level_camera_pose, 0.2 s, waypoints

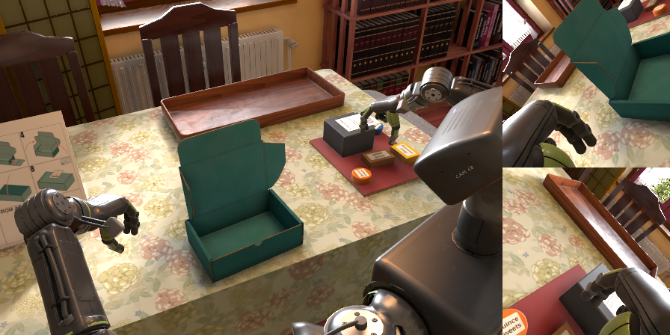R 319 660 1055, -7 99 9, -69 -11 71, 70, tips 15 4 124, 24 90 126, 7 89 125, -10 40 66, -21 39 59. L -278 616 636, 6 99 16, -30 17 -94, 28, tips 15 -26 124, 24 -69 125, 6 -68 125, -10 -40 66, -21 -39 59. Base. Camera 1544, -3 58 81, 100 5 0
R580665514493599509431489571070t500500500i500500500m500500500r500500500l500500500 L431654409506599516470517406028t500500500i500500500m500500500r500500500l500500500 B500500500

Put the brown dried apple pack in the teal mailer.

R588666524493599514455485588071l501500500 L431654409506599516471517406028t500499499i500500501
